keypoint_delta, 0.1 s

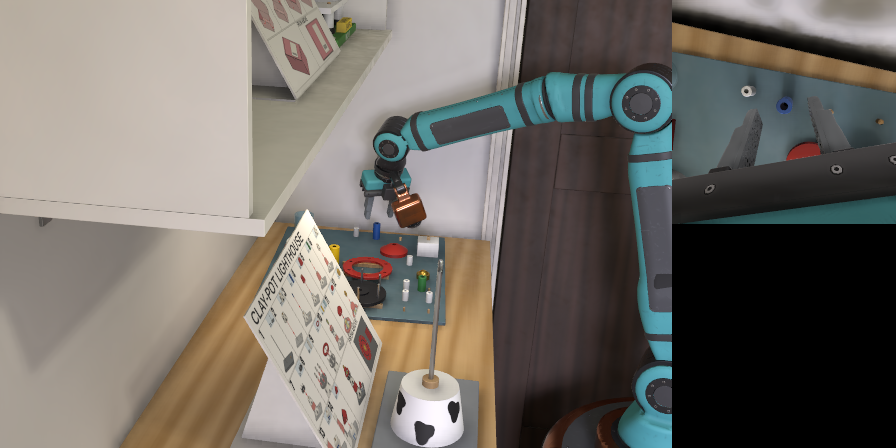R 126 717 1882, -10 93 35, 96 0 28, 48. Camera 1557, 1 37 93, 100 -3 0

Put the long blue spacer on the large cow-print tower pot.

R499502501501499501501499501
